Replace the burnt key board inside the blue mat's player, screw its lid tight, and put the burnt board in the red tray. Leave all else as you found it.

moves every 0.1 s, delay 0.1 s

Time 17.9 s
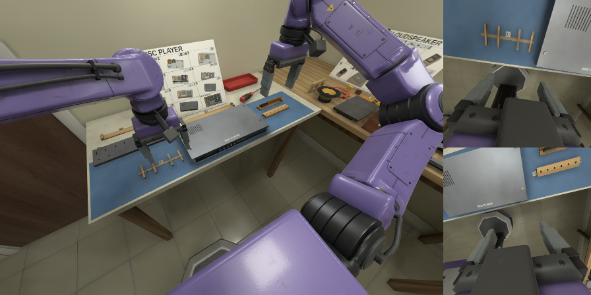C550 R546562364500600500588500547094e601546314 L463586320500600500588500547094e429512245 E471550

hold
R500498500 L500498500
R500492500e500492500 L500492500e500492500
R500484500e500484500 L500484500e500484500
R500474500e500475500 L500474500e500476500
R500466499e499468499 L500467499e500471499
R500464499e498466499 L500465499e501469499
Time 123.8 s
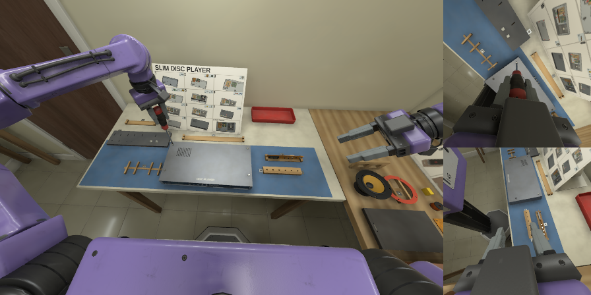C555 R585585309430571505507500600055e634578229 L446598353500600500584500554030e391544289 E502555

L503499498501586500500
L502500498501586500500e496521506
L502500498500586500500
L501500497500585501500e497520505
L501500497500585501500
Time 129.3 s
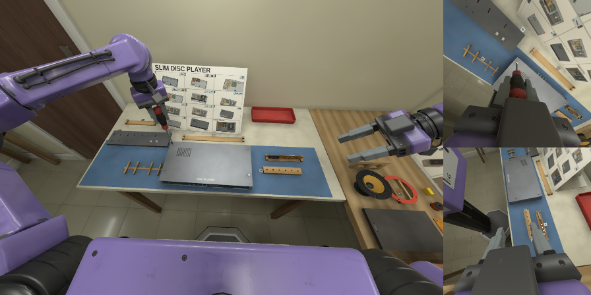C555 R585585309430571505507500600055e634578229 L446598353500600500594500534030e390546290 E502555

L503500498500586500500
L502500497500586500500
L501500497500585500500e496520504
L501500496501585500500
L500500496501585500500e497523505
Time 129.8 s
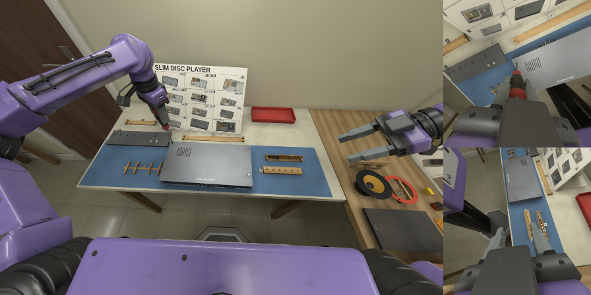C555 R585585309430571505507500600055e634578229 L447598352500600500572500430030e389553292 E502555

L499500497501586500500e497520503
L499500497500586501500
L498500497500586501500e499521504
L498500497500586500500
L497500498500585500500
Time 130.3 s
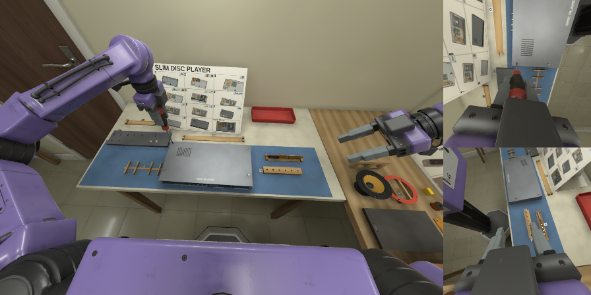C555 R585585309430571505507500600055e634578229 L447598351500600500479500402030e388561293 E502555

L496500499500585500500e500522503
L496500500500585500500e501521503
L496500501500586500500e502523504
L497500501500582500500e502517503
L498503501500561500500
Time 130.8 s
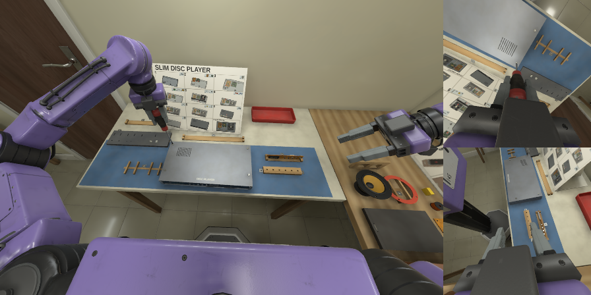C555 R585585309430571505507500600055e634578230 L446598350500600500403500476030e388569295 E502555

L499506501501532500500
L500506500500491500500
L502504499500456500500
L502503498499432500500
L503503499499420500500e498479496
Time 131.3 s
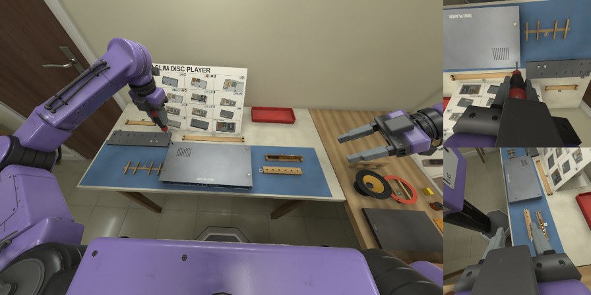C555 R585585309430571505507500600055e634578230 L445599351500600501403500523030e388571295 E502555

L503502499499416499500
L503502500499414499500e500481497
L503502501499413499500
L503502502499413499500e501483498
L503502503499414499500
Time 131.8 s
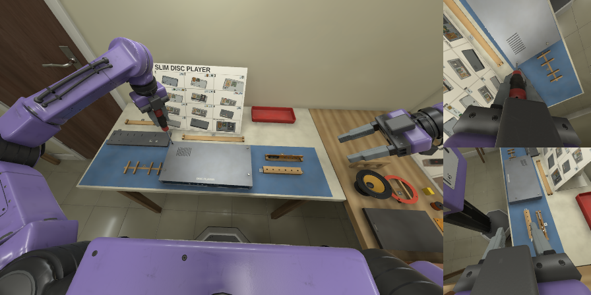C555 R585584309430571505507500600055e634578230 L446599351500600501433501426030e388562293 E502555

L502502503499414499500
L502502504500414499500e502482497
L501502504500413499500e502482496
L500502504500413499500e502484496
L499502504500413499500e502483495
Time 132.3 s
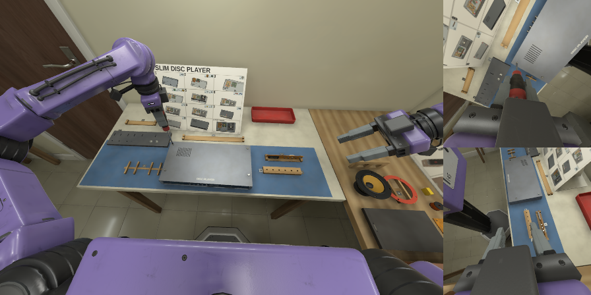C555 R585585309430571505507500600055e634578230 L447599352499600500538501407030e389556293 E502555

L498502503500414499500e501484494
L497502503500414499500
L497502502500413499500
L497502502500413499500e503480493
L497502501500413500500
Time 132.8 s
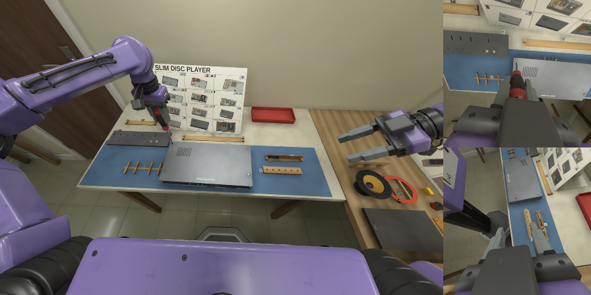C555 R585585309430571505507500600055e634578230 L447599353500600500600500494030e390548291 E502555

L496502500500413500500e504481493
L496502499500413500500e505480492
L496502499500418500500e505481492
L497502499500438500500
hold
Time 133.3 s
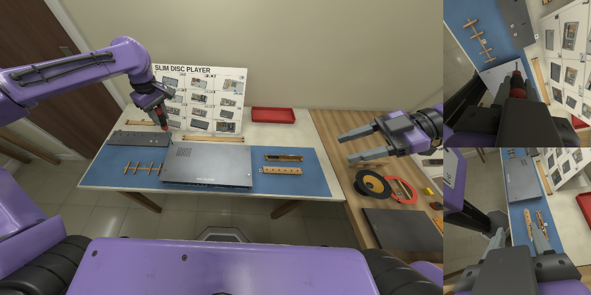C555 R585585309430571505507500600055e634578230 L445599353500600500549500587030e392541288 E502555

hold
hold
hold
hold
L500499500
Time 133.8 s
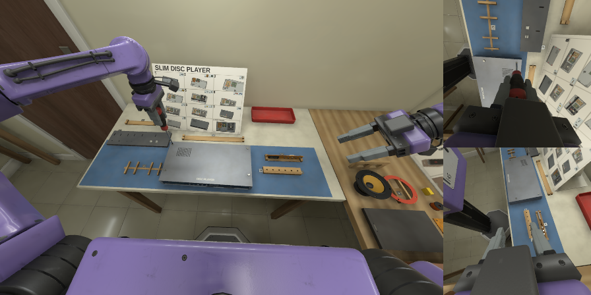C555 R585585309430571505507500600055e634578230 L445599352500600500519500598030e392538287 E502555

L500496500500504500500
L500496501500525500500
L501496501500549500500e496513505
L502497501500569500500e494519507
L503499501500580500500
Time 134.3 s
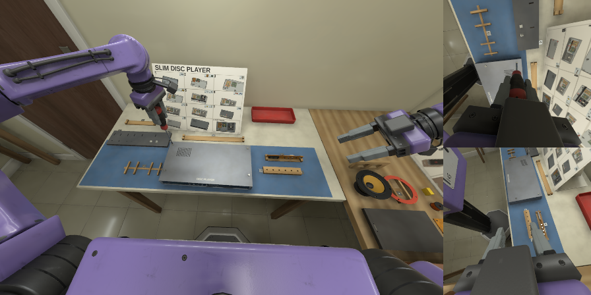C555 R585585309430571505507500600055e634578230 L445598352500600500545500589030e392539287 E502555

L503500501500584500500e495522509
L503500501500585500500
L503500500500585500500e496522508
L503499499501585500500
L503500498501586500500
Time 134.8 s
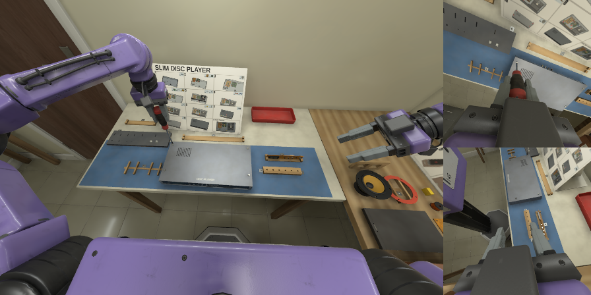C555 R585585309430571505507500600055e634578230 L447598353500600500600500502030e390547290 E502555

L503500497501586500500e496520505
L502500496500586501500
L501500496500585501500e497521505
L499500497500585501500e497521504
L499500497500585500500
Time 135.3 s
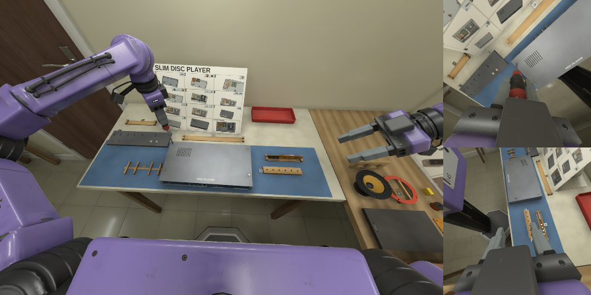C555 R585585309430571505507500600055e634578229 L447598352500600500545500411030e389554292 E502555

L498500497500586500500
L498500497500586500500e498520503
L497500497500586500500
L497500498500586500500e499522503
L496500499501586500500
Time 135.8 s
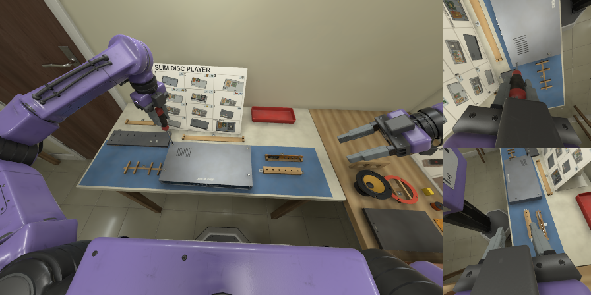C555 R585585309430571505507500600055e634578230 L447598350500600500439500421030e388561293 E502555

L496500500501586500500e501522504
L496499500501585500500e502524505
L497500501500581500500
L498503501500560500500
L499507501500532500500
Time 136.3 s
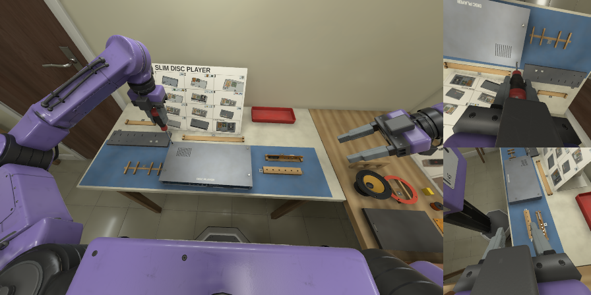C555 R585585309430571505507500600055e634578230 L445598350500600500402500519030e388570295 E502555

L501506500500491500500
L502504499500457500500e498493498
L503503498499432500500
L503502499499420500500
L503502499499416499500e498480496
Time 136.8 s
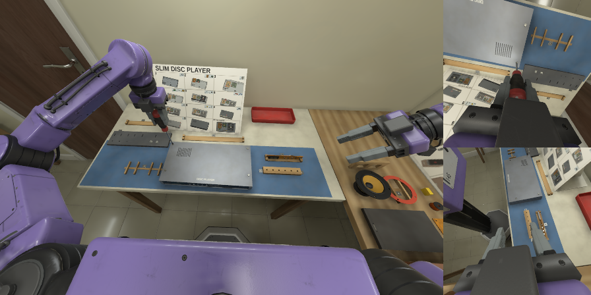C555 R585585309430571505507500600055e634578230 L446600351500600501400500494030e388571295 E502555

L503502500499414499500
L503502501499414499500
L503502502499414499500e501480497
L503502503499414499500
L502502503499413499500e502484498
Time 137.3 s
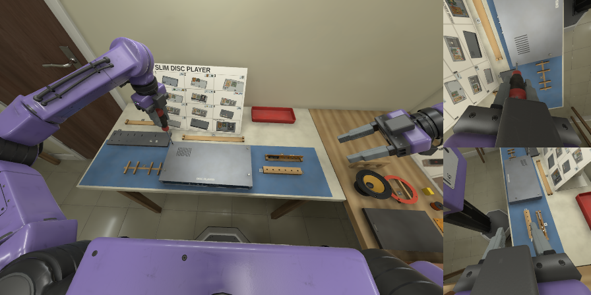C555 R585585309430571505507500600055e634578230 L447599351500600501451501413030e388562294 E502555

L502502504500413499500
L501502504500413499500
L500502504500414499500e502482496
L499502504500414499500e501483495
L498502503500413499500e501484495
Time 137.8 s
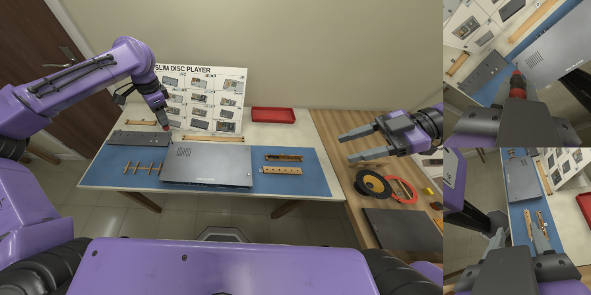C555 R585585309430571505507500600055e634578230 L447599352499600500566501425030e389554293 E502555

L497502503500413499500
L497502502500413499500e502482493
L496502502500414499500
L496502501500414500500e503482493
L496502500500413500500e503481492
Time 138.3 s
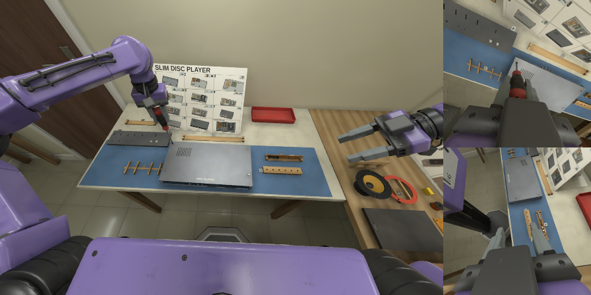C555 R585585309430571505507500600055e634578230 L446599353500600500596500527030e390547291 E502555

L497502499500413500500e504480492
L497502498500417500500
L497502499500438500500
hold
hold
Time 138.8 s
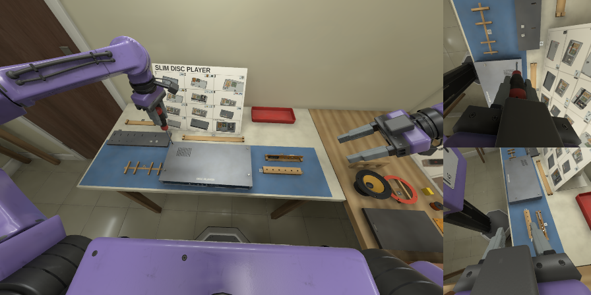C555 R585585309430571505507500600055e634578230 L445599352500600500527500596030e392540288 E502555

L499502500500494500500
hold
hold
hold
L500499500
L500496500500504500500
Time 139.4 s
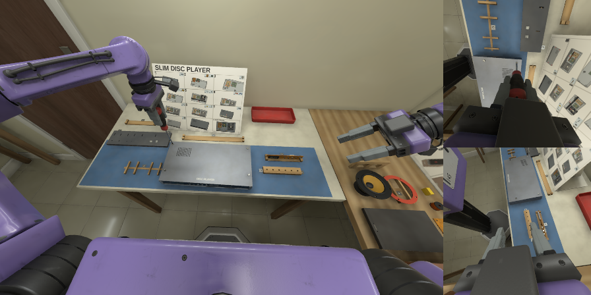C555 R585585309430571505507500600055e634578230 L445599352500600500519499598030e392538287 E502555

L500496501500525500500e498507503
L501496501500549500500e496514506
L502497502500570500500e495519508
L503499502500580500500
L503499501500583500500e495521508
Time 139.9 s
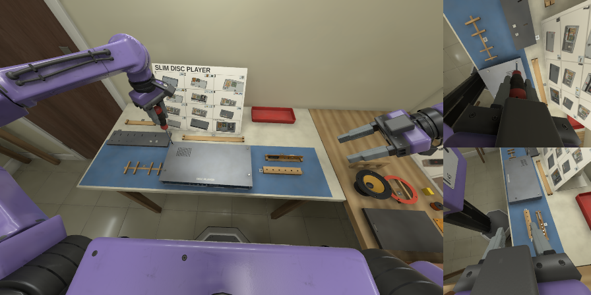C555 R585585309430571505507500600055e634578230 L446598353500600500562500578030e391541288 E502555

L504500500500585500500
L503500499500585500500e496522508
L503500499501586500500
L502500498501585500500e497520506
L502500497501586500500
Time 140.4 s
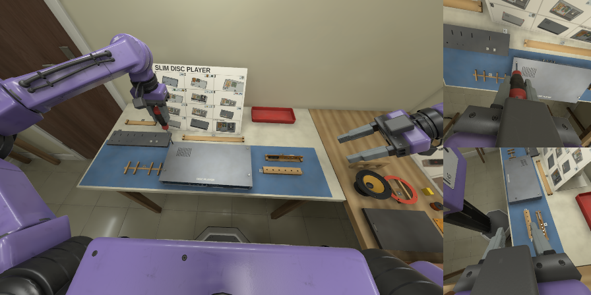C555 R585585309430571505507500600055e634578229 L447598352501600500598500479030e390549291 E502555

L502500497500585501500e497521505
L501500496500586501500
L500500496500585501500
L499500497500586500500e497521503
L499500497500586500500
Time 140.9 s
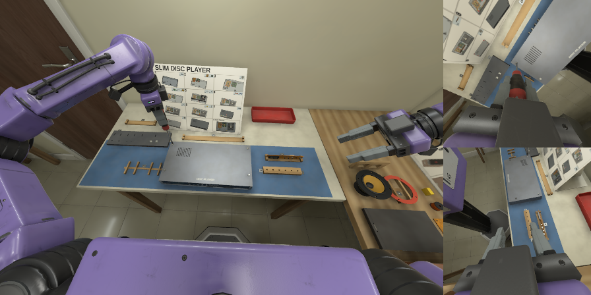C555 R585585309430571505507500600055e634578229 L447598351500600500524500403030e389556293 E502555

L498500497500586500500e498522503
L497499497500585500500
L497499498500585500500e499522503
L496499499500585500500
L496500500500586500500
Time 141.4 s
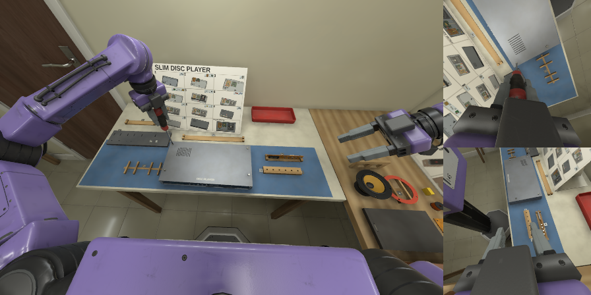C555 R585585309430571505507500600055e634578230 L446598350500600500423500436030e388564294 E502555

L496501501501586500500e502523504
L497501501501582500500e502517503
L498503501500561500500
L499506500500532500500
L501506499500491500500
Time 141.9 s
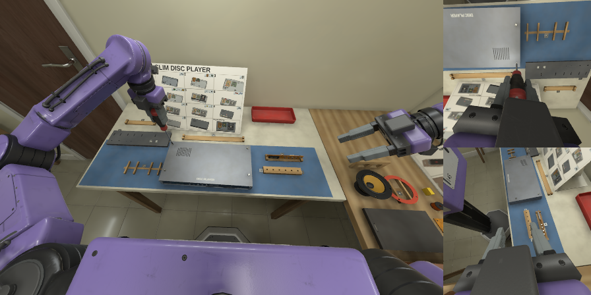C555 R585585309430571505507500600055e634578230 L445598350500600500405500532030e389571295 E502555

L502504499500456500500
L503503498499432500500e497483496
L503502499499420499500
L503502499499416499500e499482497
L503502500499414499500
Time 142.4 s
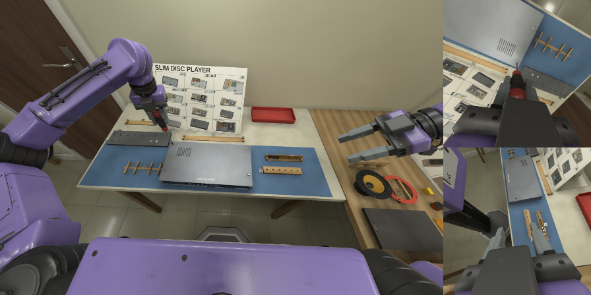C555 R585585309430571505507500600055e634578230 L446599350500600501404500472030e388567294 E502555

L503502501499413499500
L503502502499413499500e502481498
L503502503499413499500
L502502503499414499500
L501502503499414498500e502483497
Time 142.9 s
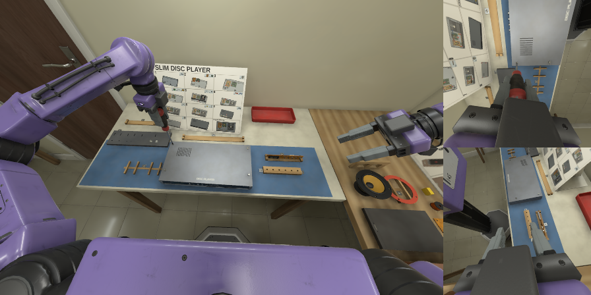C555 R585585309430571505507500600055e634578230 L447599351499600501483501401030e388560293 E502555

L501502503500414498500
L500502504500413499500e502483496
L499502504500413499500e502484496
L498502504500413499500
L498502503500414499500
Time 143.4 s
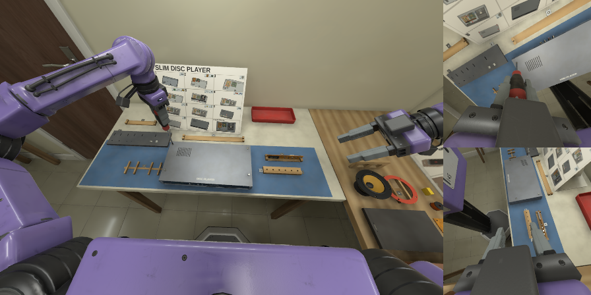C555 R585585309430571505507500600055e634578230 L447599352500600500581501442030e389552292 E502555

L497502502500414499500e503481494
L496502502500413499500
L496502501500413499500e503482493
L496502500500413499500e504481492
L496502499500413500500e505480492
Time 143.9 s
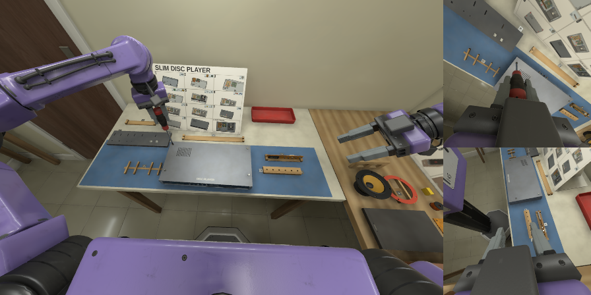C555 R585585309430571505507500600055e634578230 L446599353500600500588500548030e391545290 E502555

L497502498500418500500e506480492
L498502499500438500500
hold
hold
L499502500
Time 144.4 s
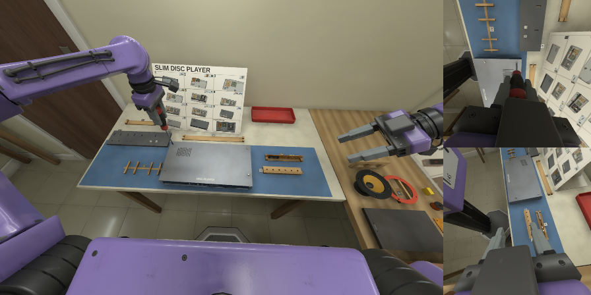C555 R585585309430571505507500600055e634578230 L445599352500600501522499598030e392538287 E502555

hold
L499502500500499500500
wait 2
L499499500
L499496500500504500500
L500496501500524500500
